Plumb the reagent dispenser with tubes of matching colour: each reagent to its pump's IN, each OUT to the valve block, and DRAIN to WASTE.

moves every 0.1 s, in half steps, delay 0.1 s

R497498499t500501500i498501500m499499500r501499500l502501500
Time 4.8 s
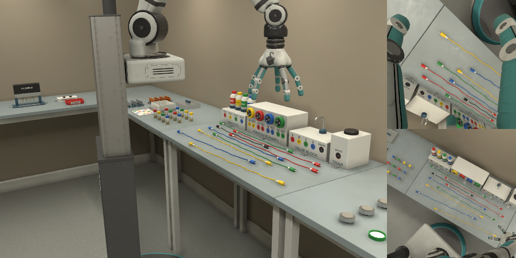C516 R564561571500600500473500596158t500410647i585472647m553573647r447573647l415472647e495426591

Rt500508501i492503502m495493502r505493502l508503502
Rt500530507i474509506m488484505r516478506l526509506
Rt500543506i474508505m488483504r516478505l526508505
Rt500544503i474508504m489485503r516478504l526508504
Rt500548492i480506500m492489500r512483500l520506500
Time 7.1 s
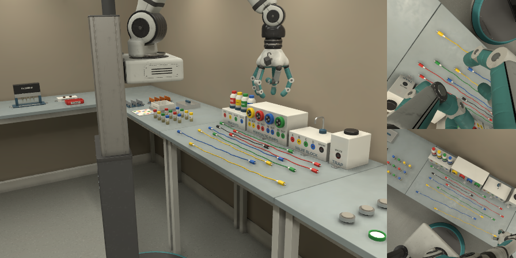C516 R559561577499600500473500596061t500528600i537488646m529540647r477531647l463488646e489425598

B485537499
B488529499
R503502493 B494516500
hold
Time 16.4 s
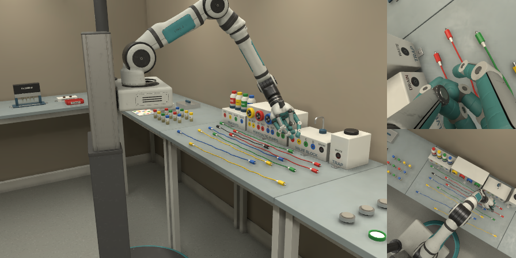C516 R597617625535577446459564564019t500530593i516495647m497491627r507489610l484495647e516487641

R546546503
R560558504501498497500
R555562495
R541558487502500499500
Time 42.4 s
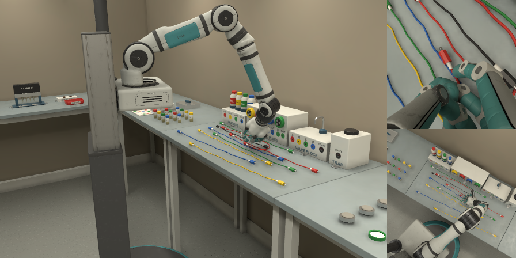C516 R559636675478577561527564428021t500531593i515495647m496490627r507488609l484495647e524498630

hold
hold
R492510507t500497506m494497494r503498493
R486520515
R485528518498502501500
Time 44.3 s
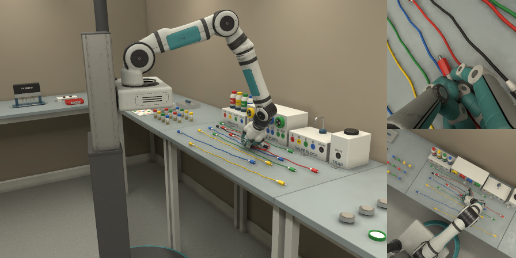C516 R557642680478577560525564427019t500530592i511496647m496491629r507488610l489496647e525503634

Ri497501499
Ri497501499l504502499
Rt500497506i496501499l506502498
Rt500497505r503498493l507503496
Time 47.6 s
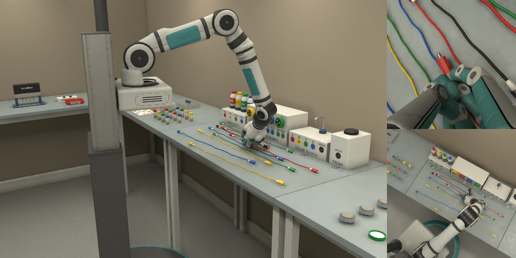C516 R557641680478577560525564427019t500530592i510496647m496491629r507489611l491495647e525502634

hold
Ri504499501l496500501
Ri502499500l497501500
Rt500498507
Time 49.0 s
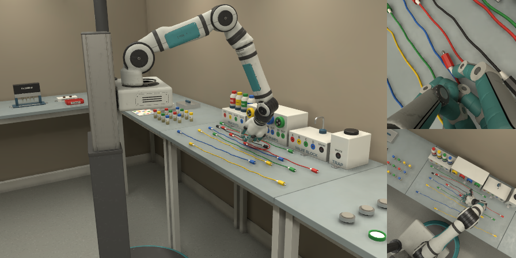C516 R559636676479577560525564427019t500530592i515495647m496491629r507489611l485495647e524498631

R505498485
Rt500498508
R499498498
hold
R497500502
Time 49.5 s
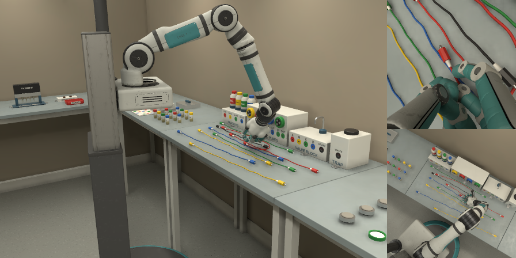C516 R559636674478577560525564427019t500530593i515495647m496491629r507489611l485495647e524498630

R492508510502502499500t500497506
R486516520502504499500t500497505
R486524523500504500500
R486526523500504500500
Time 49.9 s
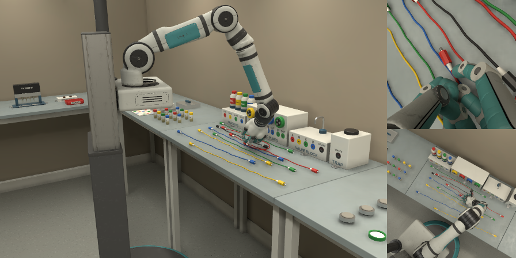C516 R558638677480577561524564427019t500530592i515495647m496492629r507489611l485495647e525500632

R492518518t500498507
R500508512
Rt500498508
R498500501
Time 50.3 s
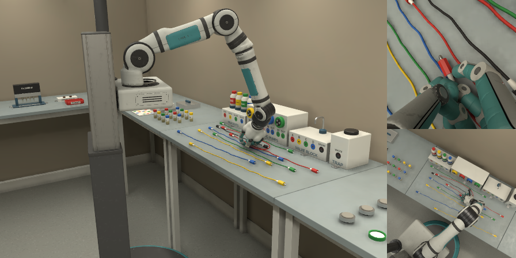C516 R557642681480577561523564427019t500530593i515495647m496491629r507488611l485495647e525502634

Rt500498507
hold
Rt500497506i497502500l503502500
Rt500497505r503498493
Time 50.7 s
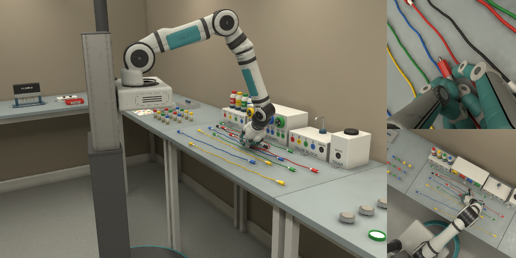C516 R557642681481577561523564427019t500530593i515495647m496492629r506489611l485495647e525502635

Ri497501500l503501500
Ri496501500l504501500
Rt500498507
Ri496501500l504501500
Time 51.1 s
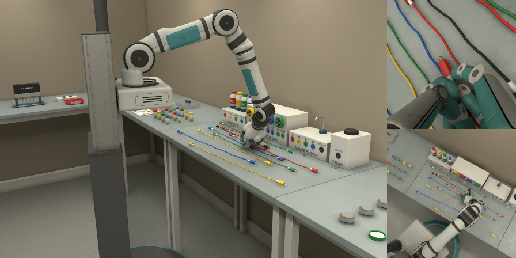C516 R557642681481577561523564427018t500530592i512496648m496491629r507489611l488496647e525502634

Rt500498508
Ri495501498l504501499
Ri494502498l505501499
Ri493502496l505501498
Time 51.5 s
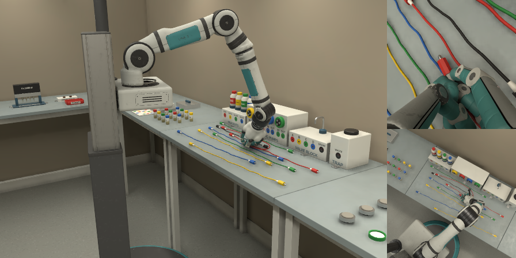C516 R557642681481577561523564427019t500530593i509497648m496492629r506489611l490497648e525502634

Rt500497506i493502496l507502497
R499500498t500497505l507502496
Ri494500496
Rt500498506l507501496
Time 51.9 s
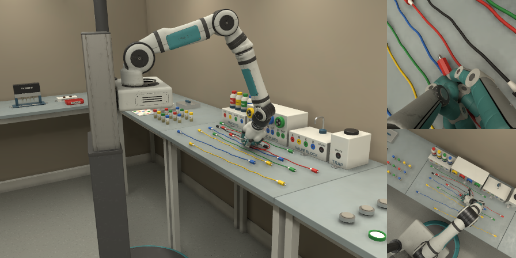C516 R557642681480577561523564427018t500530592i509498647m496492629r506489611l490497648e525502634

R499498498
R499496498
R499494498
R499492498
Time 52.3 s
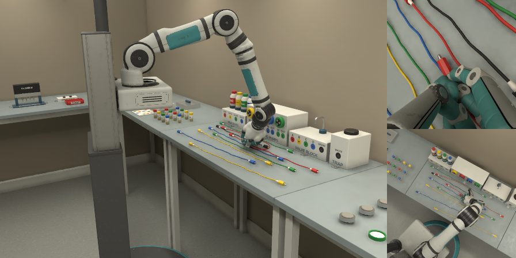C516 R557642681480577561523564427019t500530593i509497647m496491629r507489611l491497648e525502634

R499488498
R499484498
R499478498
R499474498
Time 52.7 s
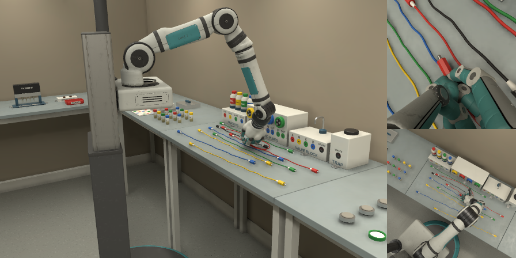C516 R557639681480577561523564427018t500530592i509497647m496492629r506489611l491497648e524500634

R499474498
R497476499
R499484498
hold
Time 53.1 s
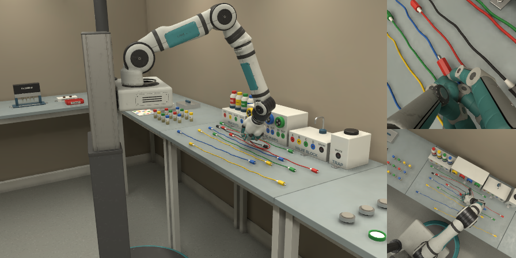C516 R557634681481577561523564427019t500530592i509497647m496491629r507489611l491497648e523496634

R499498498
hold
hold
R498490501494506501500
R498482504486514504500
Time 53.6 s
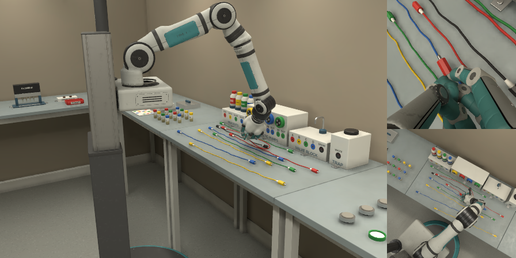C516 R557634681481577560522563426018t500530592i509497647m496492629r506489611l491497648e522495634

R497476514476524503500
R494476525467534503500
R492478542463542501500
R491484555466546497500
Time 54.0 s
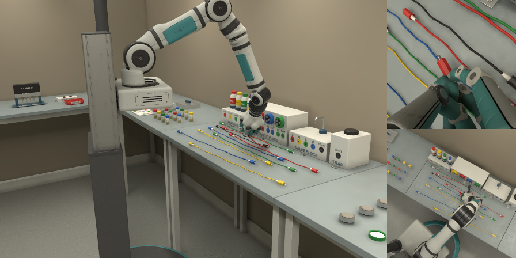C516 R557630685490587548505549413019t500530592i509497647m496492629r507489611l491497648e515485642

R490490557473546493500
R491494555480546491500
R492496549487544489500
R493496546492542486500
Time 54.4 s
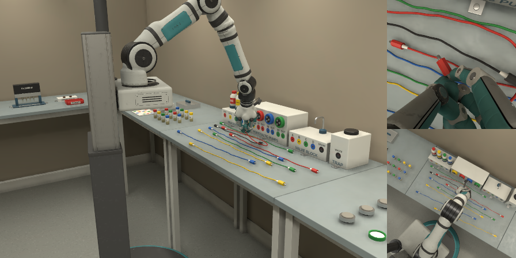C516 R556629698510595530473532409019t500530593i509497647m496491629r507489611l491497648e506480654

R492496542496540486500
R494498534500532488500
R498498524501524490500
R500500516502518492500
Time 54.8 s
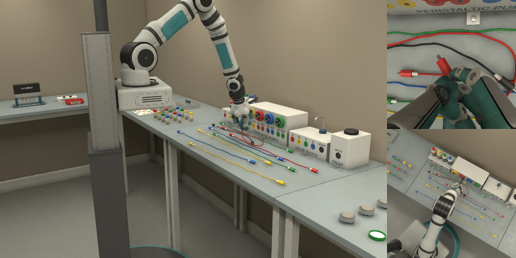C516 R555629705523594525456533417019t500530592i509497647m496492629r507489611l491498648e501480662

R498500513501516495500
R498500513503516493500
R499500514503516493500
R502500515506520490500
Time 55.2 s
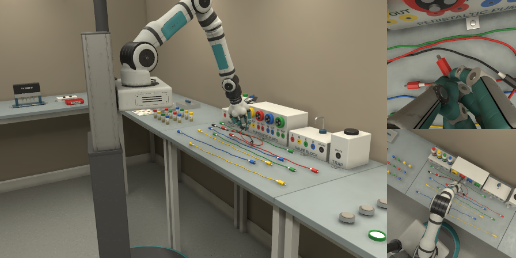C516 R556629708531592522448536423019t500530592i509497647m496491629r507489611l491498648e499481665

R510504520511530487500
R517508525515538482500
R520510523518540483500
R522508517517536485500
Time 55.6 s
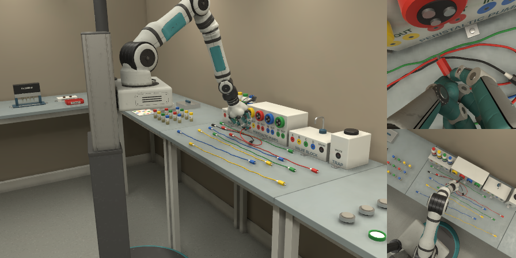C516 R559630713545587521436548440018t500530592i509497647m496492629r507489611l491498648e498485671

R518506510513526487500
R513502506511518491500
R504500502
R500498500
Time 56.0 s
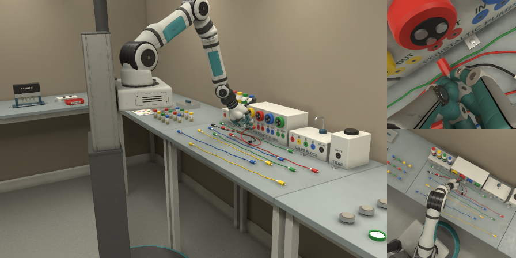C516 R563632716555581520431557457019t500530592i509497647m496492629r507489611l491498648e498488673

hold
hold
hold
hold
R500498496
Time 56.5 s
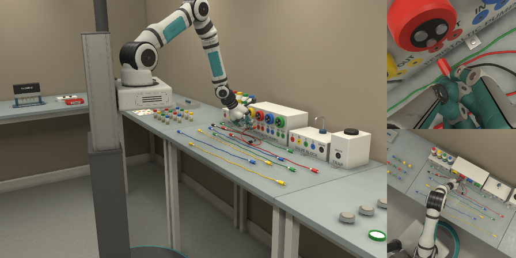C516 R563632716555581520431557456019t500530592i509497647m496492629r507489611l491498648e498488674

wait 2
R498498497
hold
R499498498500502500500
R504498500500504504500
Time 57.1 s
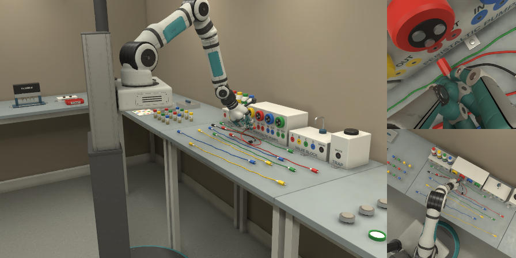C516 R563632716555581519430557457019t500530592i509497647m496491629r507489611l491498648e498488673

R507496500502504508500
R510496501502502508500
R509496504
R508498502
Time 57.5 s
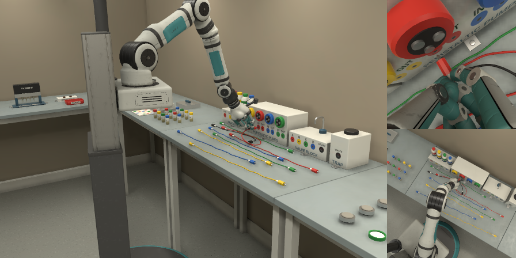C516 R565632716552584519427555459019t500530592i509497647m496491629r507489611l491498648e499488673

R507498500502500499500
R507498500506502490500
R508498502512502477500
R512498505521500464500
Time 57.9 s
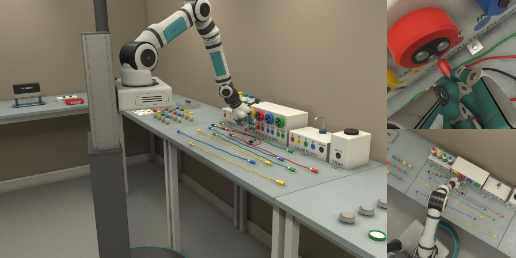C516 R566632717556581521430559460019t500530592i509499647m496492629r507489611l491500647e499490673

R515496510524498458500
R513494511518498468500t500498507i495498498
R510492508510500485500i496495499l505492499
Rt500498508i496493500
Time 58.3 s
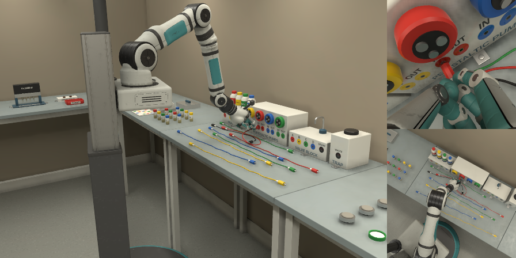C516 R568632718571563530445577468019t500530593i510504646m496491629r507489611l491506646e500495676

Rt500498507l504491500
R510494506i496492500
R510494506502500496500m491491483r506494482l501494501
R511494507506500490500
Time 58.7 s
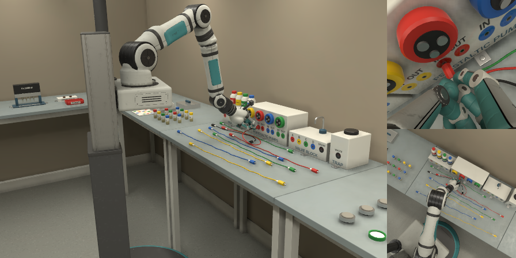C516 R568631718572563530445577469019t500531593i510504646m496492629r506489611l491505646e500495676

R515494510509500483500i497491500
R518494510511500479500m491492483l500493501
R521494511513500478500i498489501l500492502
R519494512510498485500i494493499l504494499
